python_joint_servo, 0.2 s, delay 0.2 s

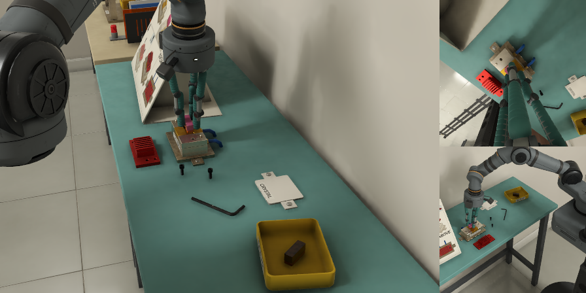R joints 7 -59 57 71 -6 52 -56, 497 401 65, 0 16 -99, 100 0 0, 22. Torso joints 849. Base. Camera 297 -572 550, 23 84 -49, 96 -27 -2
arm.servo_j([0.116, -1.038, 0.998, 1.238, -0.099, 0.908, -0.982])
arm.gripper.move(0.022)
torso.move(0.849)
base.move(0.000, 0.000, 0.000)

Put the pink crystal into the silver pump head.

arm.servo_j([0.035, -0.965, 1.024, 1.192, -0.184, 0.995, -0.958])
arm.gripper.move(0.017)
